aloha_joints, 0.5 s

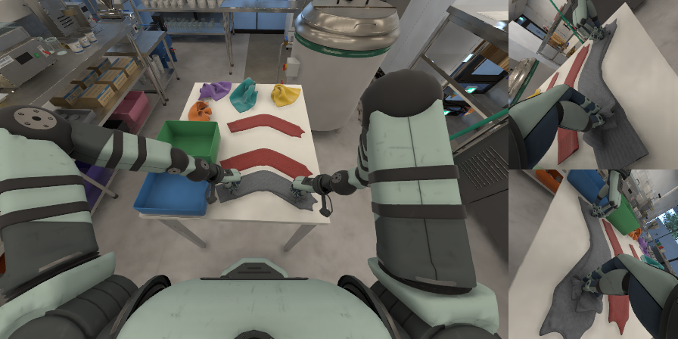R joints 123 -5 -25 126 -58 14 -70, 403 -162 822, 0 0 -100, 57 82 1, 0, tips 13 35 106, 18 45 106, 8 46 106, -11 38 102. L joints 117 30 34 118 9 7 -75, 435 77 823, -1 1 -100, -49 87 1, 0, tips 12 -30 105, 18 -42 106, 5 -42 106, -10 -39 103. Torso joints 690. Base. Head 0 56. Camera 126 0 1411, 56 0 -83, 0 -100 0
[2.036, 0.529, 0.597, 2.065, 0.153, 0.129, -1.305, 0.00, 0.012, -0.030, 0.105, 0.018, -0.042, 0.106, 0.005, -0.042, 0.106, -0.010, -0.039, 0.103, 2.152, -0.084, -0.428, 2.194, -1.004, 0.250, -1.218, 0.00, 0.013, 0.035, 0.106, 0.018, 0.045, 0.106, 0.008, 0.046, 0.106, -0.011, 0.038, 0.102, 0.690, 0.000, 0.000, 0.000, 0.000, 0.978]

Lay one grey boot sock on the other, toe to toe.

[2.023, 0.538, 0.594, 2.059, 0.140, 0.129, -1.320, 0.00, 0.018, -0.070, 0.082, 0.014, -0.018, 0.092, 0.004, -0.029, 0.098, -0.010, -0.039, 0.102, 2.144, -0.083, -0.425, 2.190, -1.002, 0.255, -1.219, 0.00, 0.019, 0.076, 0.081, 0.015, 0.020, 0.093, 0.004, 0.033, 0.099, -0.010, 0.039, 0.102, 0.690, 0.000, 0.000, 0.000, 0.000, 0.978]
